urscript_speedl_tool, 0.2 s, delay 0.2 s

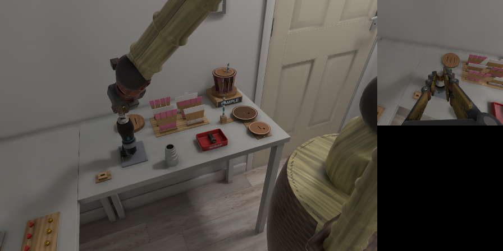R -253 427 678, -41 70 59, 82 0 57, 18. Base. Camera 667, -4 61 79, 100 6 0

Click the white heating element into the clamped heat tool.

speedl(in_tool([-0.014, -0.005, 0.007, 0.00, 0.00, 0.00]), a=5)
rq_move(254)
set_base([0.000, 0.000, 0.00])
